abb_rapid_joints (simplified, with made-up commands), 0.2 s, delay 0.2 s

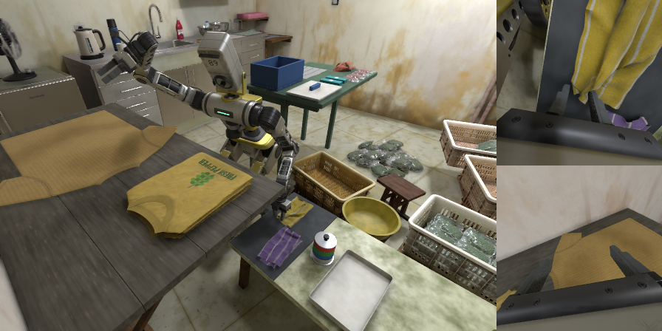R joints 130 33 -77 87 60 -106 -120, 515 -226 750, 81 -35 -46, -39 -92 1, 110. L joints -41 6 24 122 20 -85 -24, 142 350 21, 0 0 -100, 11 99 0, 36. Torso joints 116. Base. Camera 1018 773 1003, -68 -47 -56, -56 83 -2
T_ROB_R: MoveAbsJ [130.2,32.8,-77.3,86.5,60.0,-106.4,-119.6], v10, fine, tool0;
T_ROB_R: g_MoveTo 110.0;
T_ROB_L: MoveAbsJ [-40.6,5.7,24.0,121.5,19.6,-85.1,-23.6], v10, fine, tool0;
T_ROB_L: g_MoveTo 36.1;
Set_torso [115.7];
Set_base [0.0,0.0,0.0];

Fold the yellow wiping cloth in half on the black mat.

T_ROB_L: MoveAbsJ [-44.7,4.7,26.6,130.9,22.6,-90.7,-23.8], v200, fine, tool0;
Set_base [0.0,0.1,0.0];
